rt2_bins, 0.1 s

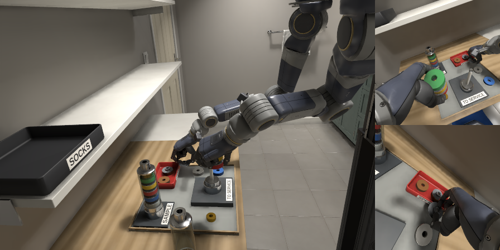R 552 -155 59, 0 0 -100, 100 -5 0, 8, tips 18 30 107, 18 62 108, 6 45 63, -10 43 56, -22 42 51. L 400 103 232, 0 -38 -93, -100 0 0, 41, tips 15 -17 124, 23 -73 125, 6 -74 125, -10 -43 56, -22 -42 51. Base. Camera 346 735 632, 18 -90 -40, -98 -15 -10

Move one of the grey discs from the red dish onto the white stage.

0 121 122 128 127 128 141 255 128 128 128 128 128 128 128 128 128 128 128 128 128 128 128 128 128 128 128 128 128 186 128 128 128 128 128 128 128 128 128 128 128 128 128 128 128 128 128 128
